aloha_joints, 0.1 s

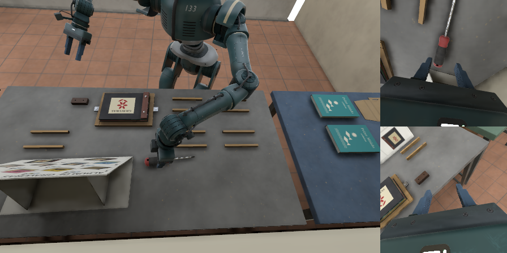R joints 80 91 -82 132 55 -57 -128, 452 -358 998, 70 0 -71, 0 -100 0, 60. L joints 84 35 -81 60 89 -78 -25, 631 247 935, 18 -19 -97, 75 66 1, 56. Torso joints 379. Base. Camera 814 436 1583, -48 -21 -85, -51 86 7
[1.458, 0.616, -1.409, 1.049, 1.549, -1.366, -0.440, 0.51, 1.401, 1.584, -1.431, 2.299, 0.965, -0.991, -2.239, 0.54, 0.379, 0.000, 0.000, 0.000]

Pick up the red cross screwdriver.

[1.425, 0.600, -1.414, 1.054, 1.532, -1.336, -0.448, 0.51, 1.401, 1.584, -1.431, 2.299, 0.965, -0.991, -2.238, 0.54, 0.379, 0.000, 0.000, 0.000]
